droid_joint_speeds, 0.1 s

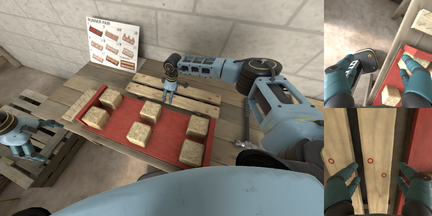R joints 79 31 -97 75 -96 75 80, 542 -165 33, 0 0 -100, -83 56 0, 85, tips 19 -51 131, 19 51 131, -19 51 131, -19 -50 131. L joints 79 95 -81 129 -90 88 19, 344 364 158, 0 0 -100, 96 -27 0, 103, tips 19 59 131, 19 -59 131, -19 -59 131, -19 59 131. Torso joints 709. Base. Head -13 57. Camera 121 -15 584, 52 -13 -84, -23 -97 0

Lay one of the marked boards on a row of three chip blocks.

[-0.14, -0.10, -0.04, -0.19, -0.05, -0.14, -0.06, 0.23, 0.000, 0.000, 0.000, 0.000, 0.000, 0.000, 0.000, 0.000, 0.000, 0.000, 0.000, 0.000, 0.00, 0.00, 0.00, 0.00, 0.00, 0.00, 0.00, 0.08, 0.000, 0.000, 0.000, 0.000, 0.000, 0.000, 0.000, 0.000, 0.000, 0.000, 0.000, 0.000, 0.000, 0.000, 0.000, 0.00, 0.00, 0.00]
